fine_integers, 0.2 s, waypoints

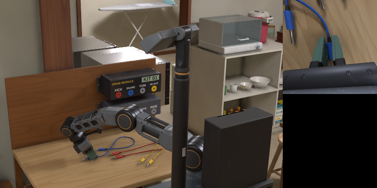R 577 219 22, -10 -52 -85, -98 18 1, 13. Base. Camera -1197 964 987, 82 -47 -33, -49 -87 0
57744,21890,2240,17055,-20498,4791,1256,0,0,0

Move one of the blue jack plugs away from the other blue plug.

57746,21901,2129,17064,-20488,4788,3357,0,0,0
